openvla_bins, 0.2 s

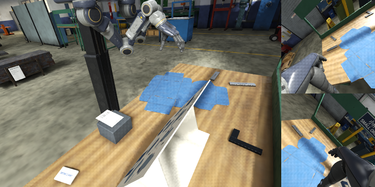R 171 -250 802, 8 85 53, 92 14 -37, 96, tips 15 -12 123, 21 106 124, 4 106 125, -13 107 122, -28 104 102. L 227 -411 1107, 8 85 53, -92 -14 37, 72, tips 15 12 123, 15 -106 124, 6 -43 75, -10 -40 67, -21 -39 61. Base. Camera 521, -8 -85 -53

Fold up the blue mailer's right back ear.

128 128 128 128 128 128 242 128 128 128 126 128 128 128 103 122 128 110 127 129 120 131 128 128 128 128 128 128 189 128 128 128 128 128 128 128 128 128 128 128 128 128 128 128 128 128 128
